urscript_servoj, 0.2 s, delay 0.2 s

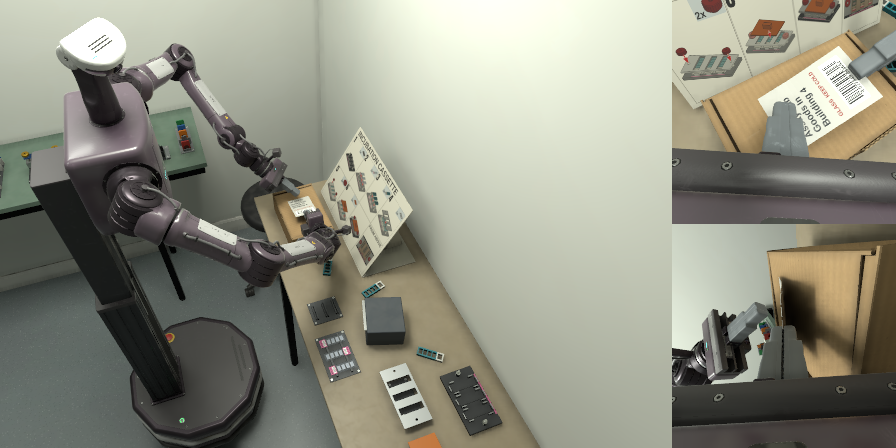R joints 58 27 -103 61 -4 46 -40, 525 29 978, -1 95 -31, 0 -31 -95, 0. L joints 70 56 -120 106 8 -22 -102, 516 135 985, 63 -43 -64, -57 -82 0, 0. Torso joints 919. Base. Camera 227 -1103 2236, 22 63 -75, 94 -33 0
servoj([1.0167, 0.4756, -1.8038, 1.0676, -0.0704, 0.8041, -0.7061]) # right
rq_move(255) # right
servoj([1.2303, 0.9801, -2.0983, 1.8560, 0.1330, -0.3762, -1.7791]) # left
rq_move(255) # left
set_torso([0.919])
set_base([0.000, 0.000, 0.0000])

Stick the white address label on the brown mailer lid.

servoj([0.9941, 0.4545, -1.8064, 1.0158, -0.0600, 0.8289, -0.7171]) # right
servoj([1.1676, 0.9252, -2.1037, 1.7753, 0.1935, -0.3589, -1.7950]) # left
set_base([0.000, 0.000, 0.0001])
